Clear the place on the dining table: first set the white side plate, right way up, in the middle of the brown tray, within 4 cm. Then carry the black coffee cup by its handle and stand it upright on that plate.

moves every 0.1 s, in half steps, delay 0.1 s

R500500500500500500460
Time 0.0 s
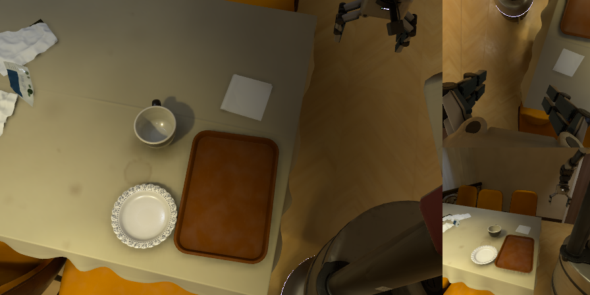C567 R577707400500600500403500523120e581599330

R489504494498504498460
R472510483491512498460
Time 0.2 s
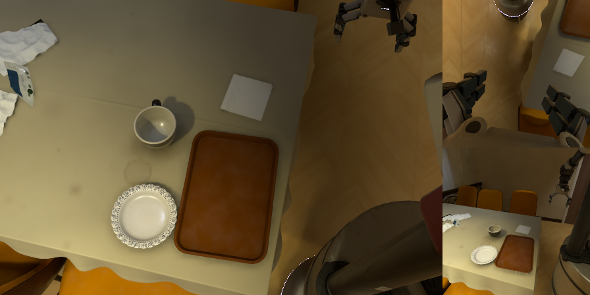C567 R577707400500600500403500523118e581599330

R452516473487520495460
R436522466482526493460
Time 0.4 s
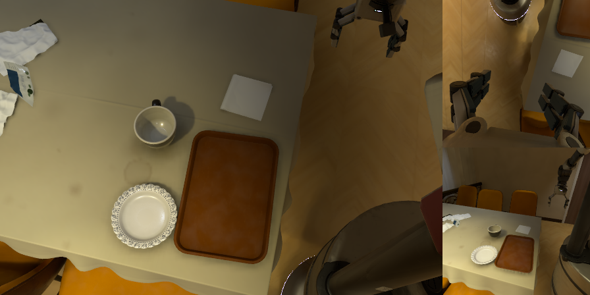C567 R573708397501600496404502528104e580600331

R429524461480530492460
R427524460480530492460
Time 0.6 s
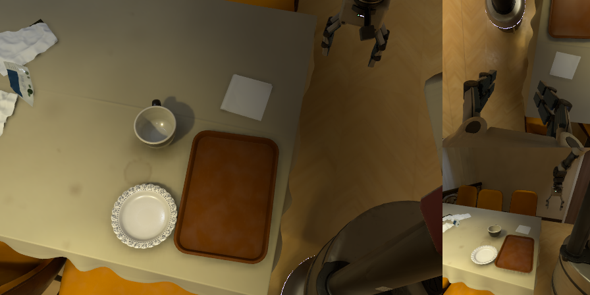C567 R566710394503599489408507538085e576601332

R427524460480530492460
R424526458478532492460
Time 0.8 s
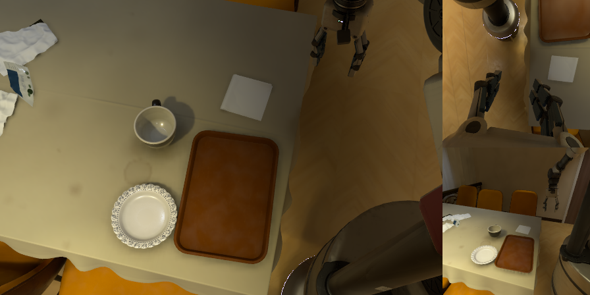C567 R558713390505598482413513547066e572604334

R425526460478532492466
R427526460478532494500
